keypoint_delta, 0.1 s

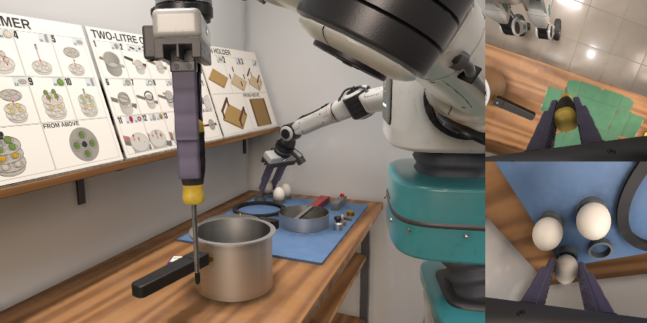R 87 363 1590, -31 85 44, -82 0 -57, 42. L -62 84 492, 0 100 0, 0 0 -100, 29. Base. Camera 412, 0 16 99, 100 3 0

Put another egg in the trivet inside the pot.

R510475491496500497503500502 L500499500501501529500501471 B500500500
